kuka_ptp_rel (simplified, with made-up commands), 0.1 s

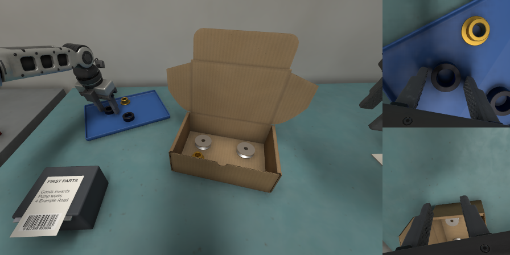R joints 113 56 -89 110 -80 99 -33, 426 -237 223, 17 -1 -99, -98 3 -17, 41. L joints 96 49 -115 57 104 -65 4, 574 429 20, 17 -1 -98, -3 -100 0, 53. Torso joints 307. Base. Head 12 42. Camera 122 18 407, 73 16 -67, 21 -98 0

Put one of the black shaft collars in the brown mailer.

; hold
